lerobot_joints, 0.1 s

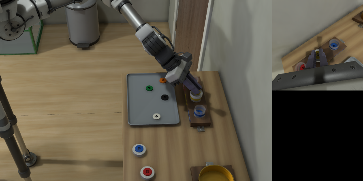R joints -14 96 99 98 123 45 -55, 789 -413 72, 51 -54 -67, -73 -69 -1, 13. Torso joints 565. Base. Camera 238 -1142 975, 28 64 -72, 92 -40 0
{"j1.pos": -14.1, "j2.pos": 96.2, "j3.pos": 99.3, "j4.pos": 97.7, "j5.pos": 123.4, "j6.pos": 45.2, "j7.pos": -55.0, "grip.pos": 12, "t1.pos": 565.2, "forward.pos": 0.0, "left.pos": 0.0, "turn_left.pos": 0.0}

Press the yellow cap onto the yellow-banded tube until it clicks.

{"j1.pos": -13.5, "j2.pos": 96.5, "j3.pos": 99.6, "j4.pos": 96.7, "j5.pos": 120.8, "j6.pos": 45.9, "j7.pos": -53.5, "grip.pos": 12, "t1.pos": 564.1, "forward.pos": 0.0, "left.pos": 0.0, "turn_left.pos": 0.0}
